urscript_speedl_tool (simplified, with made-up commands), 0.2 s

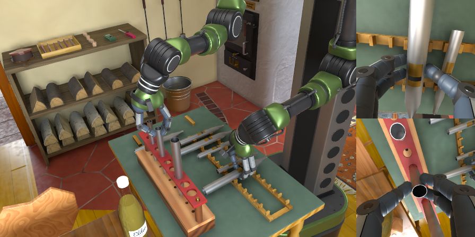R -109 541 740, 11 99 3, 96 -12 25, 9, tips 0 -12 145, 12 14 146, -12 14 146. L 145 732 747, 0 100 0, -48 0 88, 22, tips 0 20 145, 12 -19 147, -12 -19 146. Base. Camera 767, -5 56 83, 100 8 0

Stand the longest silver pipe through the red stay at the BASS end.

right: speedl(in_tool([0.000, -0.001, 0.005, 0.00, 0.00, 0.00]), a=5)
right: rq_move(255)
right: set_thumb([0.000, -0.022, 0.007])
right: set_index([0.000, 0.018, 0.010])
right: set_middle([0.000, 0.010, 0.004])
left: speedl(in_tool([0.006, -0.001, -0.057, -0.19, 0.18, 0.17]), a=5)
left: rq_move(242)
left: set_thumb([0.000, 0.000, 0.000])
left: set_index([0.000, 0.000, 0.000])
left: set_middle([0.000, 0.005, 0.001])
set_base([0.000, 0.000, 0.00])
